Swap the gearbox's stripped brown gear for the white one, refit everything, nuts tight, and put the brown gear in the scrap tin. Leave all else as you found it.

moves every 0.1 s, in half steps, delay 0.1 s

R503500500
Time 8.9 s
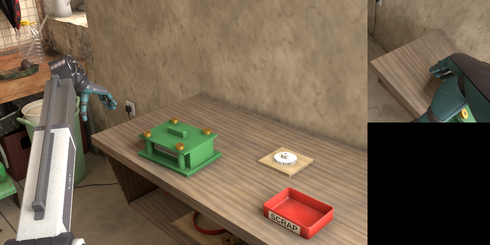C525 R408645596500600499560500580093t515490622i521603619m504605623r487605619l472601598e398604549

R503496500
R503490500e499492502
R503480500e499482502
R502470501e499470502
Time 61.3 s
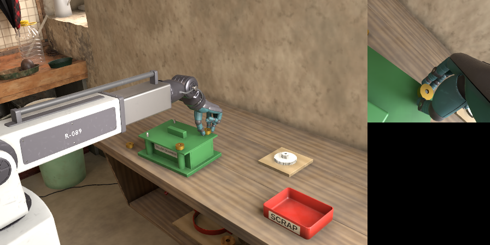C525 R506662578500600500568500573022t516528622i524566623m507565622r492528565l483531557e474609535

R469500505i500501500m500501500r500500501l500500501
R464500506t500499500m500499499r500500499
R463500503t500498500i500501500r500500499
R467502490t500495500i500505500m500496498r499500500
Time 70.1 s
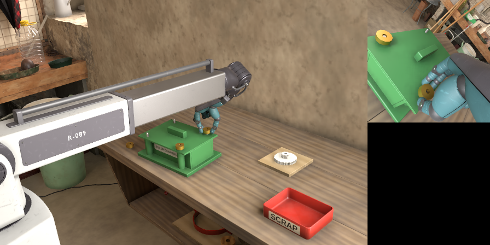C525 R506661578500600500408500540023t516529621i524566623m506567622r492529565l483531557e515609552

R502500501500544500500t500499500i500501500m500501500
R500500500500568500500t500499500i500501500m500501500
R500500500500586500500t500496500i500504500m500504500
R500500500500598500500t501496500i500503500
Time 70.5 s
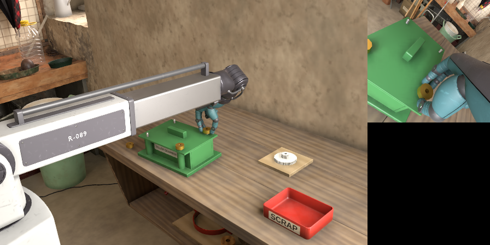C525 R506661578500600499432500573027t515526622i525568623m506569623r492529565l483531557e511608545

R498498499500604500500
R498498499501602498500t500498500i499501500r500500504l499501504
R500500500501602498500i499502500m500501500r500499506l500500508
R500500500501602498500r499502509l500500506
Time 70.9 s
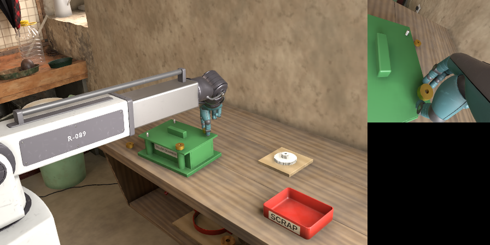C525 R506661578499600499502501600034t516523622i524571623m506572623r492529567l483531559e495608533

R500498500501604498500r499501504l500500506
R499498502501604498500r499501503
R499500502501602498500r500501503
R499500502498602499500l500501502
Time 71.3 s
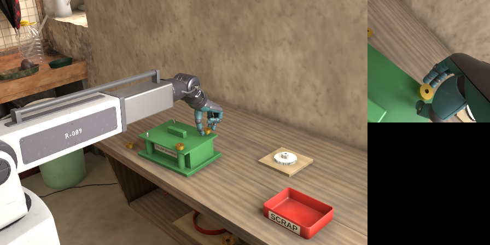C525 R506661578499600500572501569035t516523622i524573623m506573623r491530574l482531566e476608535

R500500503498602499500r500501503l500501502
R502500501498604499500l500501504
R502500501498604499500
R502498501497596497500
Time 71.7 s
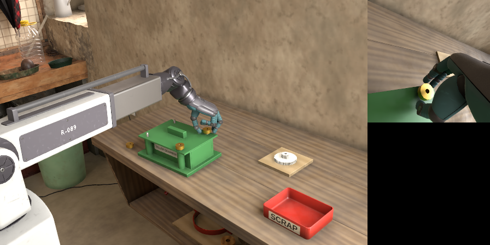C525 R506661578499600501600501500035t516523622i524573623m506573623r491531578l482532569e466608550

R502498501497562497500
R502498501497522500500l500500501
hold
R501500498
